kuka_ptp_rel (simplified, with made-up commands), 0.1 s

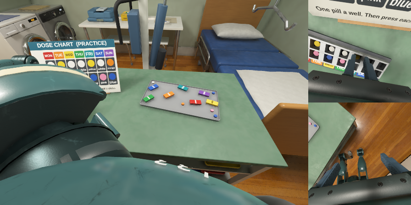R joints 134 45 -104 109 -56 97 -118, 375 -180 345, 0 0 -100, 0 -100 0, 110. L joints 89 130 -107 85 -87 71 -2, 54 698 45, 1 0 -100, 70 -72 0, 22. Torso joints 374. Base. Head 45 47. Camera 86 57 501, 48 48 -73, 71 -71 0

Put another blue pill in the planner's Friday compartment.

R: PTP_REL {A1 0.00, A2 -0.06, A3 0.00, A4 -0.04, A5 0.01, A6 0.01, A7 0.02}
L: PTP_REL {A1 -0.92, A2 0.71, A3 1.10, A4 4.08, A5 -0.62, A6 -0.23, A7 0.76}
